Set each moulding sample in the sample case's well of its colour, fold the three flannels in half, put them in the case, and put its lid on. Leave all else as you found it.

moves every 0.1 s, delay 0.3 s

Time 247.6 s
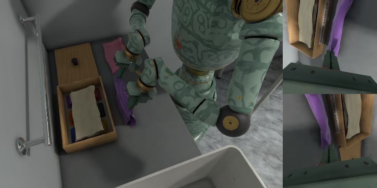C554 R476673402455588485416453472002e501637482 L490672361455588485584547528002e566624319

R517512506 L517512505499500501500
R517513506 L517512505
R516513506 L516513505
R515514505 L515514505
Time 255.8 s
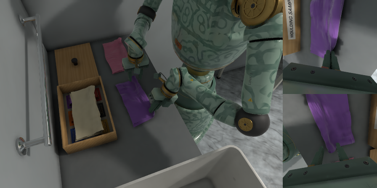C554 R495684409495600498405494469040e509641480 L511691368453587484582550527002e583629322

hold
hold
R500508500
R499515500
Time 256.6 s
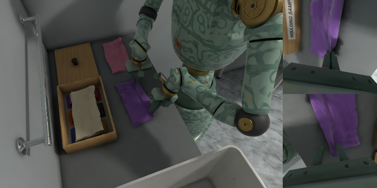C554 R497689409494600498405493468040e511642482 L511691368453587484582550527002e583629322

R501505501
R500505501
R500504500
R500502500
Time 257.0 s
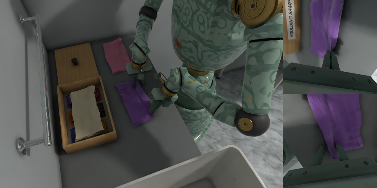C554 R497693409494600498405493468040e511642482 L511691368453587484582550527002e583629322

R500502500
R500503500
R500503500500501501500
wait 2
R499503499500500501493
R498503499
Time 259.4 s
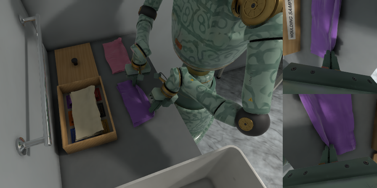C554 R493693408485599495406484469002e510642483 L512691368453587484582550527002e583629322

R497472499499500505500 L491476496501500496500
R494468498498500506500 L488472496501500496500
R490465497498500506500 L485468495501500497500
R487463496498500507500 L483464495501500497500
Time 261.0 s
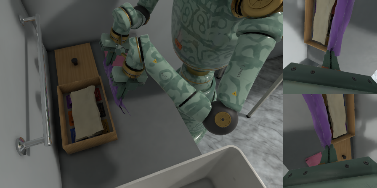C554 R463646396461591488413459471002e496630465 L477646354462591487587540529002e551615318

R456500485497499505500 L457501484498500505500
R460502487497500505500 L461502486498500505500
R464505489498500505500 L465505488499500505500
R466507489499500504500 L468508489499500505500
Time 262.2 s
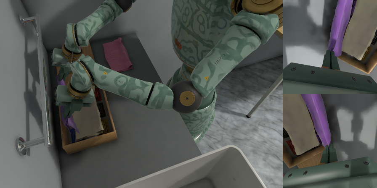C554 R420651382450585483420447473002e481609455 L434651339450585483581553527002e532611331

R498506500 L499506500
hold
hold
hold
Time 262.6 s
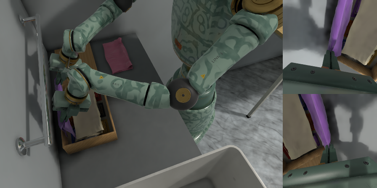C554 R416656380449584483420446474002e482608452 L430656338448584483580554526002e530611334

L500500499
hold
hold
hold
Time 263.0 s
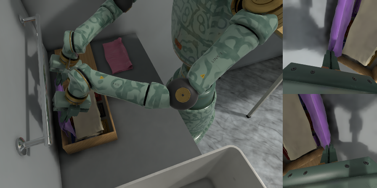C554 R416657380449584483420446474002e482608452 L430657338448584483580554526002e530611334

hold
hold
hold
hold
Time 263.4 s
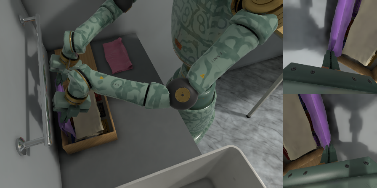C554 R416657380449584483420446474002e482608452 L430657338448584483580554526002e530611334

hold
hold
hold
hold
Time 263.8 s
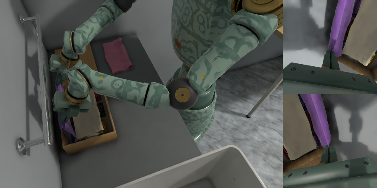C554 R416657380449584483420446474002e482608452 L430657338448584483580554526002e530611334

hold
R501501500 L501500500
R501507500 L501507500
R501513500 L501513500
R501513500 L501514500
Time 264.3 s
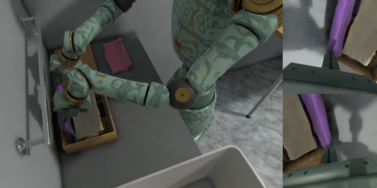C554 R416657380449584483420446474002e482608452 L430657338448584483580554526002e530611334

R502510500 L502510501
R507506502 L507506502
R512503504 L513503504
R518502506 L518501505
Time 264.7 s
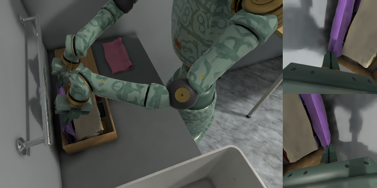C554 R417662380449584483420446474002e483609451 L430661338448584483580554526002e530613335

R521502507 L521502507
R520503507 L520503507
R519505506 L519505506
R518508506 L518508506
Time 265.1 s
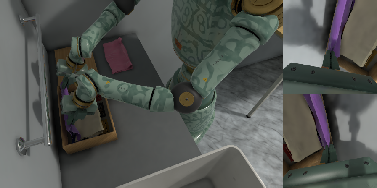C554 R421664382449584483420446474002e484613455 L435663340448584483580555526002e534616333

R517509506e503510512 L517509505
R516510506 L516510505
R516512505 L515512505
R515513505 L514513505
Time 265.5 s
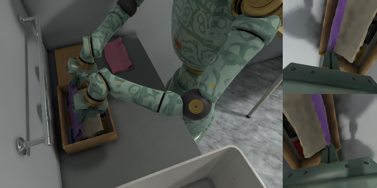C554 R430666384449584483420446474002e487620461 L443666342448584483580555526002e541620330

R514514505 L514514505
R513514504 L514514504500500499500
R512513503500500499500 L512513504
R510510503 L510510504501500499500
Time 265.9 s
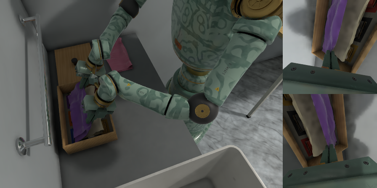C554 R437671387449584483420446474002e489624465 L450671345448584483580555526002e546623328

R508508503 L508508503
R506506503 L507506502
R505505502 L505505501
R503502501 L503502501
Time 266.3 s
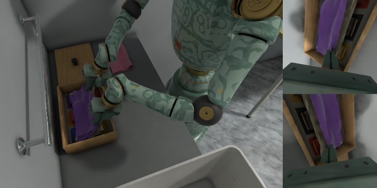C554 R442677388449585483420447474002e491627467 L455677346449585483580553527002e550625328

hold
hold
hold
hold
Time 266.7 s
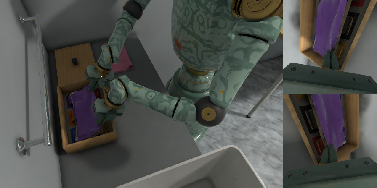C554 R444679389449585483420447474002e492628468 L457679347450585484580553527002e552626328

R501499501501499498510 L501499500500500498510
R502499501502499495514 L502499501501500496514
R502499501502500494500 L502499501502500494500
R503499501502501494503 L502499501502500493503
R504499501503500493500 L503498501502500493500
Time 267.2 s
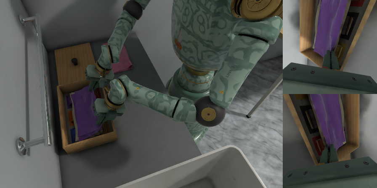C554 R444679389451585483419448473012e492628468 L458679347451585484581552527005e552626328

R504498501503500492500 L504497502503500492500
R504494501503500491500 L504495501503500491500
R504491502503500491505 L504491501503500492505
R505485501502500493500 L505485502502500493500
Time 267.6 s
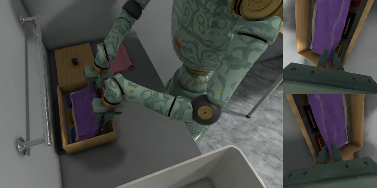C554 R445679389459590487414457471019e492627465 L458679347459590486586543528019e549625329

R505480501501500495504 L506480502502500494504
R507478502501500496500 L506477503502500495500
R509479504502500496505 L509478504502500496505
R513482509503501496500 L513482509502500497500
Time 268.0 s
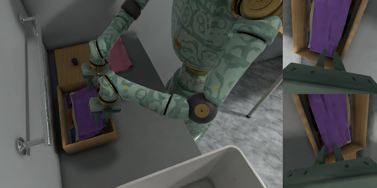C554 R447674390472595490410470470028e490624463 L461674348471595490591530530028e544621328

R518486515504501497506 L518486514503501497506
R524490522505501499500 L524491522505501498500
R526493525506501499500e509513514 L527493526506501499500
R518497518e506507509 L518496517
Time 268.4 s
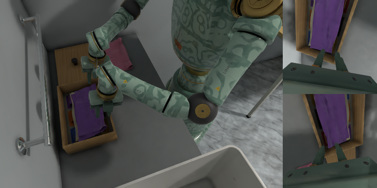C554 R451666392477597493408475469033e490625463 L464666350476597493592525531033e544620326

R506500507502501500500e502502503 L506499506
hold
hold
hold
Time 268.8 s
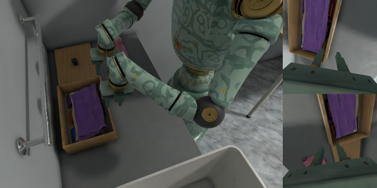C554 R460663401478597499407479469039e494629468 L474663359477597500593522531039e549621324

R502500501500499499500
R502501504498498499500e508507503
R502504509496497498500e517514506
R502507517496497498500e524519510
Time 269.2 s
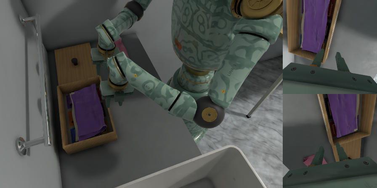C554 R460663401478597500407479469039e494629468 L474663359478598500593521531039e549621324

R500509528496497498500e531523514
R498513541497498499500e539525518
R498519557e546525521
R500523574503502500500e551522523
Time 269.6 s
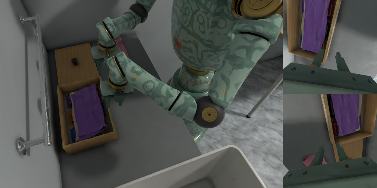C554 R460665405481598495408480467039e500634470 L474663359478598500593521531039e549621324

R505524588507503500500e553517524
R511523596511504500500e553512524
R518519598514504500500e550507522
R523513592516503499500e544503519 L501500500
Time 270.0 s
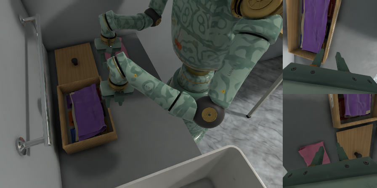C554 R460673429482598492408480466039e519645479 L474663359478598500593521531039e549621324

R523507577515502498500e535500515
R520503557512502498500e525498511
R513501533508501498500e514498506
R505500513e504500501
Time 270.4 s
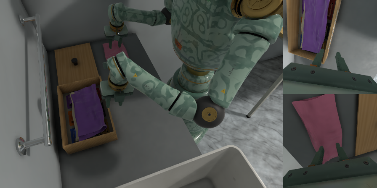C554 R466681469483598510406487468039e540648489 L474663359478598500593521531039e549621324

Re500500499
hold
hold
L506501520502500499500
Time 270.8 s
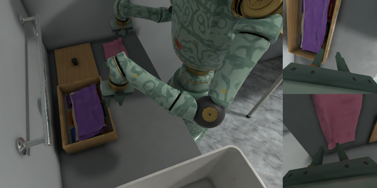C554 R472682486485596522406493468039e548648493 L474663359478598500593521531039e549621324

L511503540503501498500
L512504548503501499500
L511505547503500499500
L510505546504500499500
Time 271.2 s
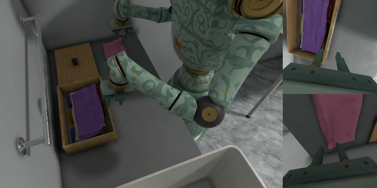C554 R472682486485596522405493468039e548648493 L475663362478598501593520531039e548621325

L509506546504501498500
L509506546504501498500
L508507547503500499500
L506507548503500499500
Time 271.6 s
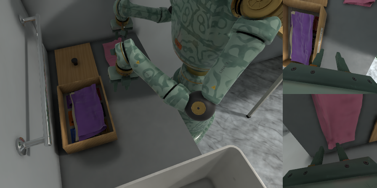C554 R472682486486596522405493468039e548648493 L479665383480598506593517531039e545625333

L504508550504501499500
L503509551505501500500
L503510552505500500500
L502510550504500499500
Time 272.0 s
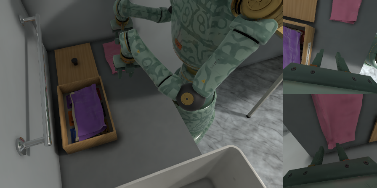C554 R472682486485596522405493468039e548648492 L483669403483598511594513532039e540629345

L502511547503501499500
L502511539503501500500
L502510531503500500500
L502510525503500500500
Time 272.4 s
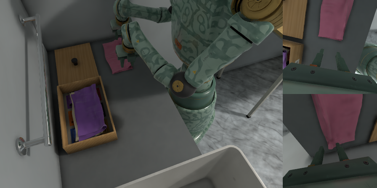C554 R472682486485596522405493468039e548648492 L484673426484597517594510532039e537632360

L503511521502500500500
L503511516502500500500
L502510511
L501506506
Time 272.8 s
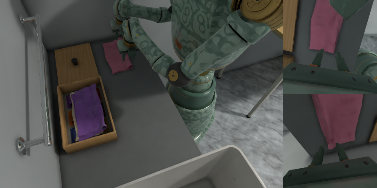C554 R472682486485596522405493468039e548648492 L484678440485597521595508531039e536632371

hold
hold
hold
R500506501499500499500 L501505499496499497500
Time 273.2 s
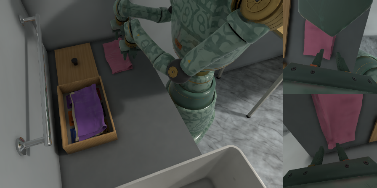C554 R472682486486596522405493468039e548648493 L485682446485596522595508531039e537633375

R499513501498500498500 L500512499492499495500
R498515501498500498500 L500514500491500496500
R499513501498500498500 L500512499492500496500
R500511500498500499500 L501510498494500497500
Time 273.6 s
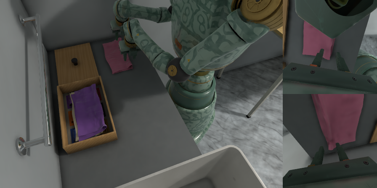C554 R472684486487597521405494468039e548648493 L485684445488597519595506532039e536632376

R500509500 L501508499496500498500
R500508500 L500507500e495496502
R500507500 L499506500e494496498
R500506500 L500506499e497498499
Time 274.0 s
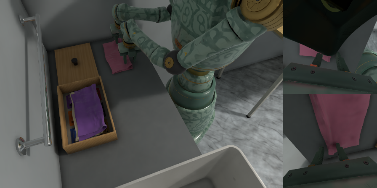C554 R472690486489598519405495468039e546647496 L485690445493599508595504531039e534630383

R500505500 L500505500e500499500
R501504500 L501505500
R501503500 L501504500
R500502500 L500503500
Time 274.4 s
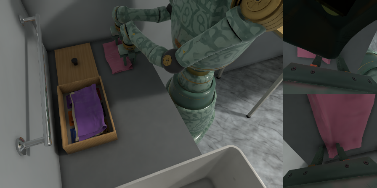C554 R471693486489598519405495469039e546647498 L485692445493600507595504531039e532628384

R500503500 L500503500
hold
hold
R499503499499500500494 L499503500500500501494
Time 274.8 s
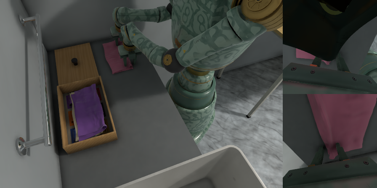C554 R471693486489598519405495468039e546647498 L485694445493599507595505531039e533628384

R497503499499500502500 L497503499
R495503498499500502493 L496503499500500501493
R494503499499500502500 L495503498499499501500
R493503499499500502493 L494503498499499501494
R493503499499500503500 L493503498499500502500
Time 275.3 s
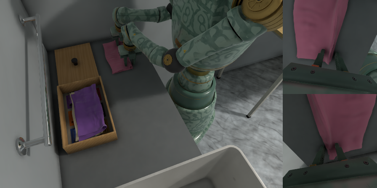C554 R471693486488598518405495468034e546647499 L485694445492599507595505531034e533628384

R495503499499500502497
L497503499500500501497
hold
hold
